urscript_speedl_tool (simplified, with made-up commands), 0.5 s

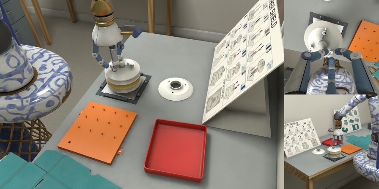R -125 502 672, 0 100 0, -60 0 -80, 21, tips 0 -18 147, 16 9 146, -16 9 147. Base. Camera 614, -4 69 72, 100 6 0

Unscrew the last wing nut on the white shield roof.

speedl(in_tool([-0.001, 0.000, 0.013, 0.00, 0.01, 0.04]), a=5)
rq_move(255)
set_thumb([0.000, 0.020, 0.000])
set_index([-0.006, -0.004, 0.001])
set_middle([0.017, -0.010, 0.001])
set_base([0.000, 0.000, 0.000])
